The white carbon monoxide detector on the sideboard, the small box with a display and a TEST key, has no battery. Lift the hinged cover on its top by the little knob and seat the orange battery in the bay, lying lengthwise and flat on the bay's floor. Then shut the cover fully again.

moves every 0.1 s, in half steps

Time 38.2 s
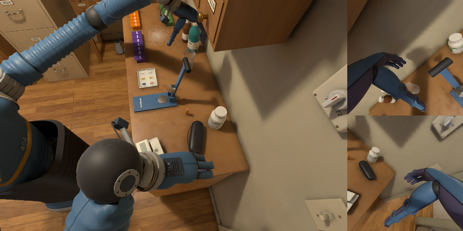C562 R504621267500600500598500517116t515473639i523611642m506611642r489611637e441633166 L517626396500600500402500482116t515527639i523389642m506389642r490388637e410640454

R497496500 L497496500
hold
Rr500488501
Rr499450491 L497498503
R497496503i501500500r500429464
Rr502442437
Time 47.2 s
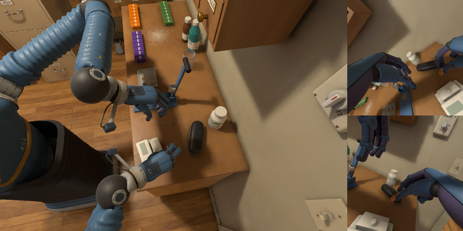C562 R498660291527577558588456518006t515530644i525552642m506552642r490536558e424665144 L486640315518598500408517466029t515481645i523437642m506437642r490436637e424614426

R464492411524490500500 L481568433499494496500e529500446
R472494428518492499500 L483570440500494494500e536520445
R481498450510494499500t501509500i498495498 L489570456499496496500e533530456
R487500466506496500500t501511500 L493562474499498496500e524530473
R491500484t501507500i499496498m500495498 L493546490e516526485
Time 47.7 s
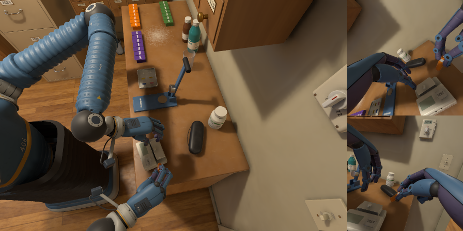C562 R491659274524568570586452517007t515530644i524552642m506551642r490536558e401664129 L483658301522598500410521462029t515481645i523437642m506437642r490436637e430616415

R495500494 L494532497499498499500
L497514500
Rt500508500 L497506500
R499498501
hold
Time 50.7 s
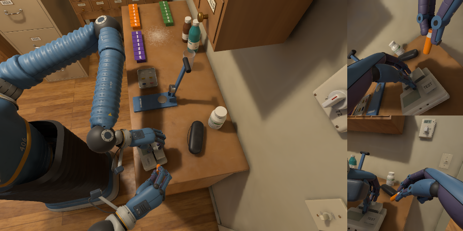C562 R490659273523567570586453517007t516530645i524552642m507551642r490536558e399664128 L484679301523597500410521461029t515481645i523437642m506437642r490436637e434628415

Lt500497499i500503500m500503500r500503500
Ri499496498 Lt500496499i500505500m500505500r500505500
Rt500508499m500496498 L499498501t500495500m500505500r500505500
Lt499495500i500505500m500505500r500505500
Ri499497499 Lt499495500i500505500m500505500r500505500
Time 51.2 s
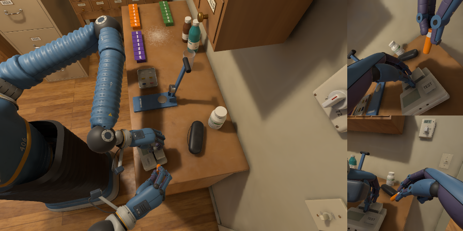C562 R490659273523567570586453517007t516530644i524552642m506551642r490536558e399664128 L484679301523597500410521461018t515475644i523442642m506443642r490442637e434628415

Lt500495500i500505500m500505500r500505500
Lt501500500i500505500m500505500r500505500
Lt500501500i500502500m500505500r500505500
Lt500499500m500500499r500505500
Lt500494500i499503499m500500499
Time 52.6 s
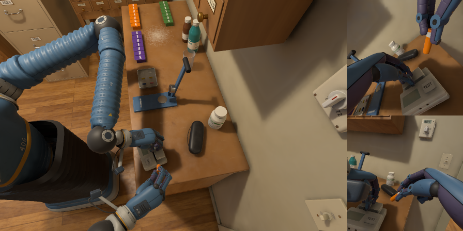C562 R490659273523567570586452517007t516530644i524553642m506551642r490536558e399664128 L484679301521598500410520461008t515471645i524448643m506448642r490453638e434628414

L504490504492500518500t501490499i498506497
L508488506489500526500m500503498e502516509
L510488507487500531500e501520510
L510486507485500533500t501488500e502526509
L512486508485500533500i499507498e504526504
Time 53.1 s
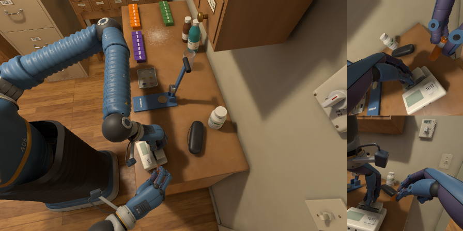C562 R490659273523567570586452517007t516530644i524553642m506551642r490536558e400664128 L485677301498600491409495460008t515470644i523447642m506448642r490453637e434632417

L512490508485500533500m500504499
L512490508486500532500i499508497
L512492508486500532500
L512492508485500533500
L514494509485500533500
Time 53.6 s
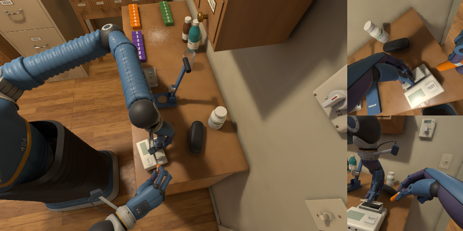C562 R490660273523567570586453517007t516530644i524553642m506551642r490536558e399664128 L488675302465591477417459463007t515470645i524448642m506448642r490453637e435639418

L514496509486500535500
L514496509487500533500
L514498509486500532500e512528481
L514500509485500533500e511530482
L514500509485500533500e512530478
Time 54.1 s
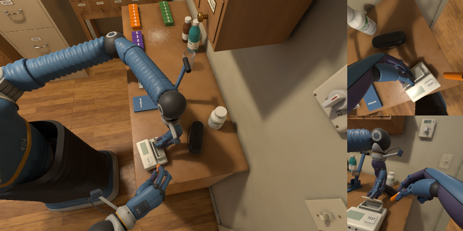C562 R490659273523567570586452517007t516530644i524553642m506551642r490536558e399664128 L491674304440572466434431470007t515470645i524448642m506448642r490453637e437647415

L512502508486500532500e512518475
L512504508487500533500e508506479
L514504509486500535500e509512478
R497498506 L514506509485500533500e511514476
R495502527 L514508509488500528500e511506474
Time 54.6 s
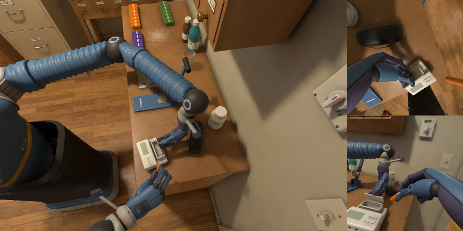C562 R490660274523567570586453517007t516530644i524553642m506551642r490536558e400665128 L494675305422548459456412480008t514472645i524449642m506449642r490453637e439650411

R489506551501500499500t499507500i499496499m500496499 L512506508491500522500t502487499i498504498m500502499e508506476
R483518573 L511508506494500514500e506506480
R480526587500500500500 L510508507497500508500e505502485
R483522581 L508504506e502492487
R485520566 L504504504e503488486
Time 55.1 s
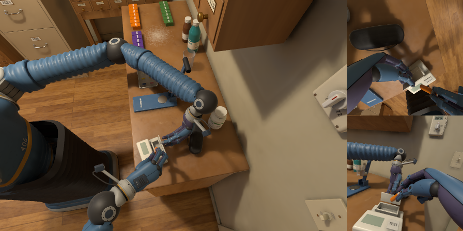C562 R487666293523567570586452517007t515530644i524552643m506552643r490536558e415671138 L497676306417535457468406485009t515473644i522449642m506450642r490453637e440649408

R487516545 Le502494490
R492512529 L499502501
R495508518
hold
Li500504499
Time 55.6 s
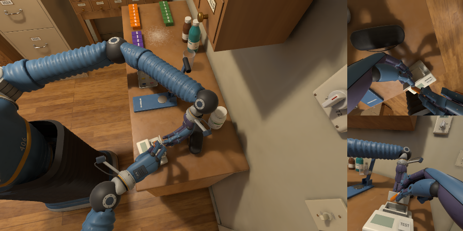C562 R486669299523567571586452517007t515530644i524552643m506552643r490536558e420674143 L498676306417535457468406485008t515473644i522449642m506450642r490453637e440647407

R499496501 Lt501486500
hold
Lr500501500
L496502501
Rt501508500 Lt501485499
Li499503499
R497496500
hold
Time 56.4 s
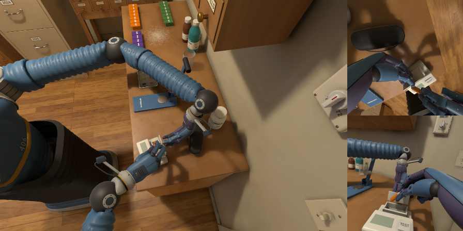C562 R486669299523567571586452517007t515530644i524552643m506552643r490536558e420674143 L498676306417535457468406484008t515473644i523450642m506450642r490454637e440647407

hold
hold
R497514506498502504500
R497530508497504506500
R497536511498502504500
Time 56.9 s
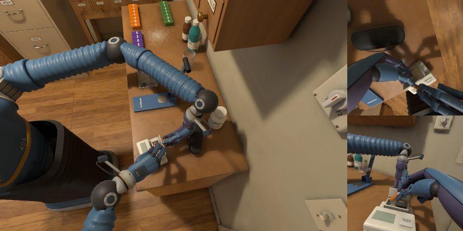C562 R485673299523568569588455516007t515530644i524552643m506552643r490536558e420676143 L498676306417535457468406484008t515473644i523450642m506450642r490454637e440647407

R497530511500500503500
R497522508
R497516506
R497510506
R498504504
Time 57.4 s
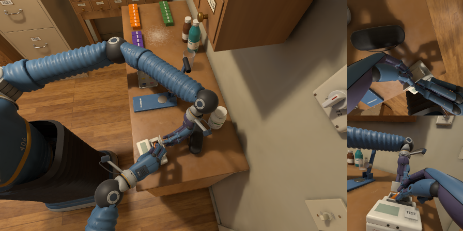C562 R485679301522568570588455516007t515530644i524552643m506551643r490536558e421679144 L498676306417535457468406484008t515472644i523450642m506450642r490454637e440647407

Lt500486499
Rt501509500i499496498m500496498
Rt501511499m500495497
Rt501512499i499495497
Rt501510500i499496498 L494502500
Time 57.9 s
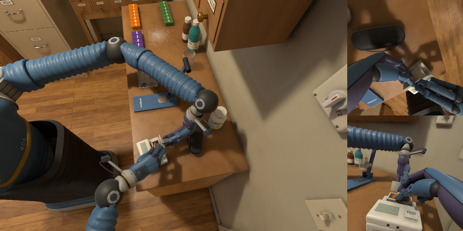C562 R485679301522568570588455516006t516530644i524552642m506551642r490536558e421680144 L498676306417535457468406484008t515472644i523450642m506450642r490454637e440647407

R497496503t500505500i499498499m500498499
Rt499500500i500500501m500500501
R496494501t500499500m500501500
R493492501i500501500
R493492501t500499500m500501499
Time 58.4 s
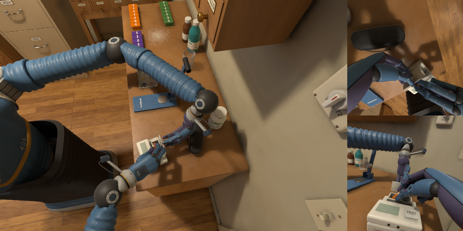C562 R485679301522568570588456516010t516528644i525553643m506552643r490536558e421679144 L498676306417535457468406484008t514472644i523450642m506450642r490454637e440647407

R494494500t500499500i500502499m500501499
R494494500t500495501i500506500m500506500r500500501 Lm500501500
Rt499494500m500509500r500498506
R497494500t499496500m500506500r501496508
R499492499t499500500i499501500r501497508 Lm500502499
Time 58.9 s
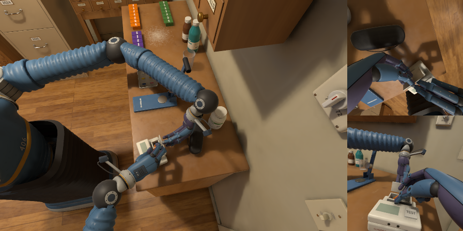C562 R484678300522568570588456516022t515522645i524560643m506558641r491533563e420679144 L498676306417535457468406484008t514472644i523450642m506449642r490454637e440647407

R499482493t500501500r501498506 Li499504498
R499470482
R501458463r500500502
R506448445m500499501
R511444433r500500501
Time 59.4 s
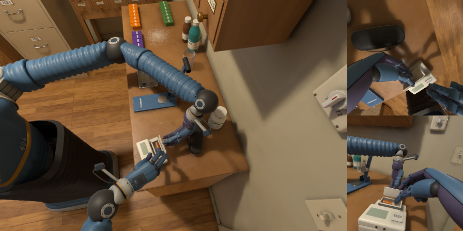C562 R485668290522568570588455516022t515523645i523560643m506560643r492531570e414673138 L498676306417535457468406484008t514472644i523450642m506450642r490454637e440647407

R516446426m500499500
R517452430
R515462443
R512472459
R507480472
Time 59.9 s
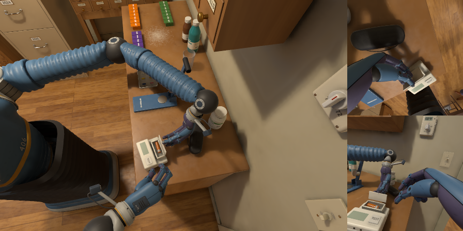C562 R489659276522568570588456516021t515523645i523560643m506559642r492531570e402665129 L498676306417535457468406484008t514472644i523450642m506450642r490454637e440647407

R502486485
R500492492
hold
R499496501
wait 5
R498498504
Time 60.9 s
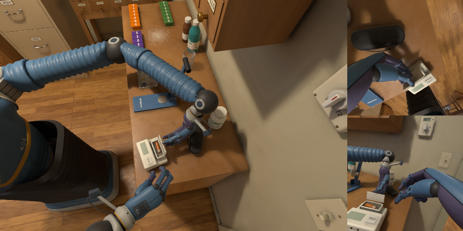C562 R490658273522568570588456516021t515523645i523560643m506559642r492531570e400664128 L498676306417535457468406484008t514472644i523450642m506450642r490454637e440647407

hold
hold
hold
L493498498505500487500
L489494497509500478500
L483492496514500471500i500503499
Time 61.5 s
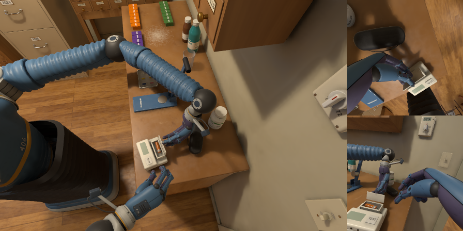C562 R490658273522568570588456516021t515523645i523560643m506559642r492531570e400664128 L497675306420542458462409482008t514472644i523450642m506450642r490454637e439645409

L482492495514500468500t502486499
L480492494514500465500e488458517
Re503496503 L480492494516500464500
L479494495516500464500
L479496495516500464500
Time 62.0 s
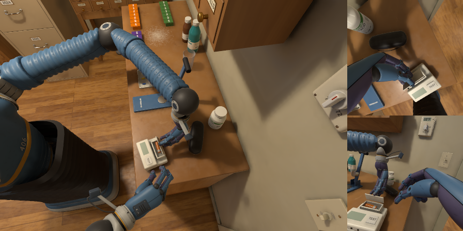C562 R490658273522568570588455516021t515523645i523560643m506559642r492531570e400663128 L494674305436568465438427472007t515472644i523450642m506449642r490454637e435633414

L480498494516500464500
L480498494516500464500
L480500494514500465500
L482500495514500465500
L480502494514500465500e489462500
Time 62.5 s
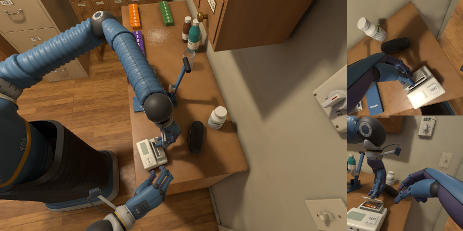C562 R490658273522568570588456516021t515523645i523560643m506559642r492531570e400664128 L491674304458587474420451465007t515472644i523450642m506449642r490454637e431624417

L480502494514500465500
L479502495514500468500
L482502495513500469500
L482504495513500469500
L482504495513500469500
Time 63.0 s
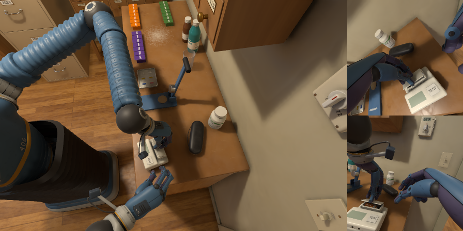C562 R490658273522568570588456516021t515523645i523560643m506559642r492531570e400664128 L488675302487598486410483460007t515470644i524449642m506449642r490454637e428614417

L480504494514500468500e496470481
L482504495514500468500e497470479
L482506495513500469500i499505498m500504498e500476476
L482506495513500469500
L483506496511500471500
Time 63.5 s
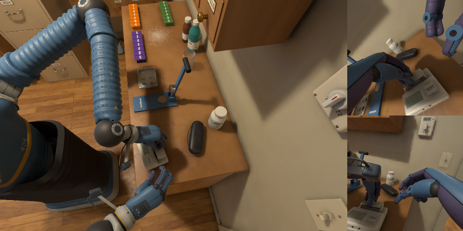C562 R490658273522568570588456516021t515523645i523560643m506559642r492531570e400664128 L486677302515599497409512460006t515469644i524449642m506448642r490454637e427607413

L486504497511502474500
L487504498508502479500
L490502498506500483500
L492502500505500487500
L493500498505500490500e505492479
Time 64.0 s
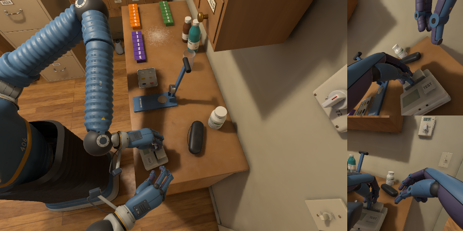C562 R490658273522568570588456516021t515523645i523560643m506559642r492531570e400664128 L485678301532595504413531462006t515469644i524448643m506448642r490454637e427604409

L494500500505500493500
L494498500503500494500
L496502501502500496500
L496500501502500496500
L496500501502500493500
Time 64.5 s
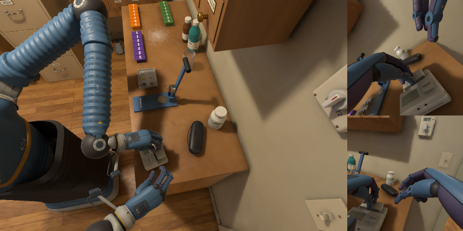C562 R490658273522568570588456516021t515523645i523560643m506559642r492531570e400664128 L485679301537593506415536462006t515468644i524448643m506447642r490454637e427602406

L496500501502500493500
L496500501502500496500
L496502501502500496500t500491500i498507497m499506498
L496502501502500496500
L496502501502500496500
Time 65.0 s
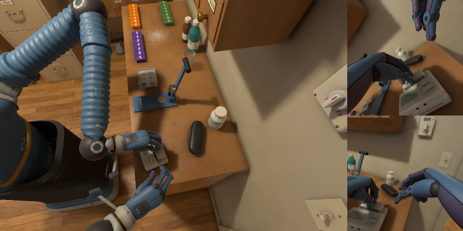C562 R490658273522568570588456516021t515523645i523560643m506559642r492531570e400664128 L484679301542590508417542463005t515468644i524448643m505448642r490454637e428602405

hold
hold
L499496501
hold
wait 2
Lt500492500i498506498m501504498
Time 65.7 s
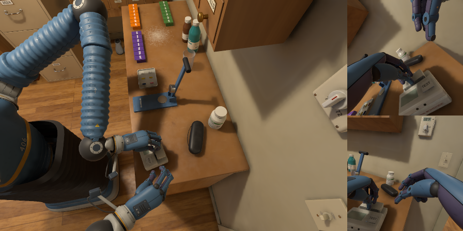C562 R490658273522569570588456516021t515523645i523560643m506559642r492531570e400664128 L484679301543590508417543463005t515468644i524448643m505448643r490454637e428602405

L497498503t500497500i499503499m500502499
Lt500501500i501500500m499500500
Li500500499m499499500r500499500
Lt500501500i500499500m500499500r500498500
Lt500501500m500499500r500498500
Lt500503501i500498500m500498500r500497500
Lt500508500i500493499m500493499r500493500
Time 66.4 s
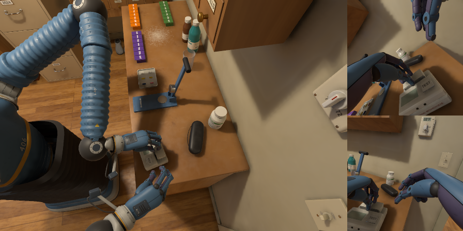C562 R490658273522568570588456516021t515523645i523560643m506559642r492531570e400664128 L484679301543590508417543463011t515470645i524445643m505445643r490451637e428602405

Lt500513500i500490499m501490499r500487500
Lt499518500i499490500m501490500r500486500
Lt499518499i499495500r500489500
Lt499518498
Lt499518498
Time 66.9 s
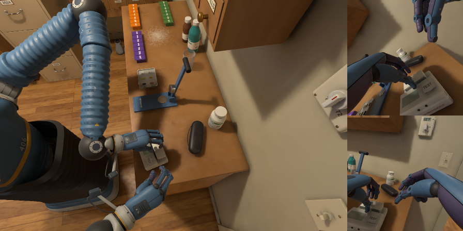C562 R490658273522569570588456516021t515523645i523560643m506559642r492531570e400664128 L484678301543590508417543463031t516480645i523434642m506434642r490434637e428601405

L497506500t498517498
L496508501t498516497
L494506500t498516497
L494498500
L492480500t498515497
L489456500501500499500e490478495
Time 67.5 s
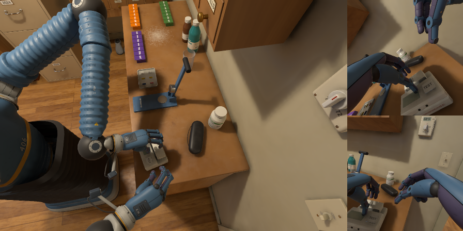C562 R490658273522569570588456516021t515523645i523560643m506559642r492531570e400664128 L484676301542590508417542463043t514492644i523434642m506434642r490433637e427601405

L485424498t500501499e480462496
L480404496t501492501e473452500
L479410498t501491501
L483424499t500493500
L489444500
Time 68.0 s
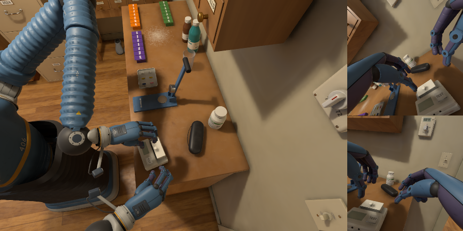C562 R490658273522568570588455516021t515523645i523560643m506559642r492531570e400664128 L480658300543590509417543463037t515486644i523434642m506434642r490433637e421590407

L493462501
L494476500
L496486501t500501500e499494493
hold
L496496501
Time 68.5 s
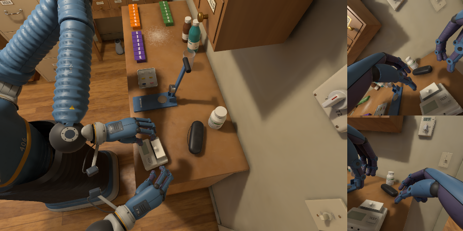C562 R490658273522568570588456516021t515523645i523560643m506559642r492531570e400664128 L479651300543590509417543463034t515483644i523434642m506434642r490433637e419588407

hold
hold
hold
hold
hold
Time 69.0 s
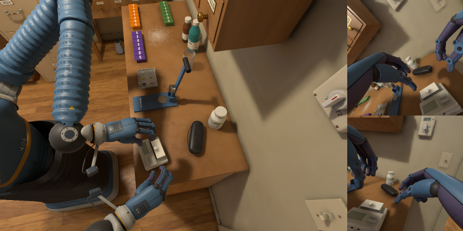C562 R490658273522569570588456516021t515523645i523560643m506559642r492531570e400664128 L479651300543590509417543463034t515483644i523434642m506434642r490433637e419588407

hold
hold
hold
hold
hold
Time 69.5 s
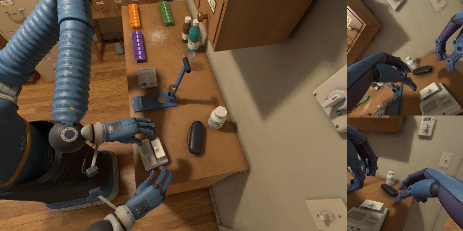C562 R490658273522568570588456516021t515523645i523560643m506559642r492531570e400664128 L479651300543590509417543463034t515483644i523434642m506434642r490433637e419588407

done
